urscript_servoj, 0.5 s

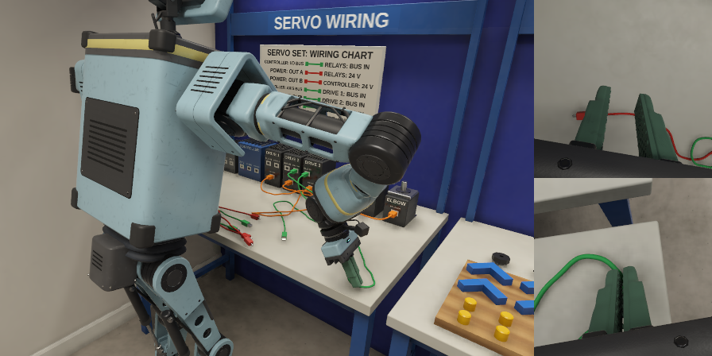R joints 59 88 -103 131 27 -77 152, 191 -503 22, 5 -50 -87, -100 -9 0, 4. L joints 107 86 -99 126 78 -71 34, 391 400 219, 30 -4 -95, -14 -99 0, 25. Torso joints 498. Base. Camera -540 -809 566, 72 60 -34, 64 -77 2
servoj([1.0309, 1.5437, -1.7989, 2.2837, 0.4696, -1.3497, 2.6491]) # right
rq_move(247) # right
servoj([1.8635, 1.5001, -1.7276, 2.1940, 1.3611, -1.2441, 0.5906]) # left
rq_move(198) # left
set_torso([0.498])
set_base([0.000, 0.000, 0.0000])

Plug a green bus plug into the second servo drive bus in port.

servoj([1.0660, 1.6139, -1.7405, 2.3906, 0.5395, -1.4243, 2.5937]) # right
rq_move(207) # right
